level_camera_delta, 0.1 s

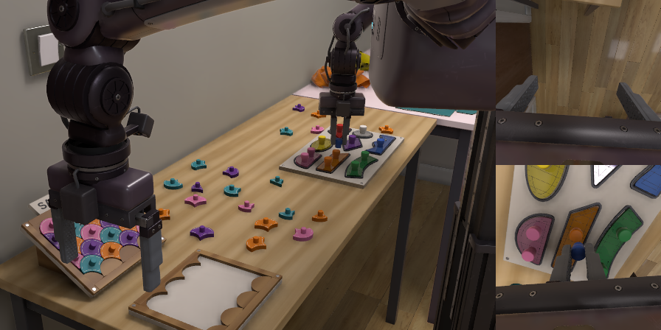R 243 534 1387, 0 100 0, 100 0 -4, 18. L -156 373 560, 0 100 0, 89 0 -45, 110. Base. Camera 609, 1 40 92, 100 -1 0

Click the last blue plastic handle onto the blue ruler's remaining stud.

R539500536500500500482 L500500500 B500500500
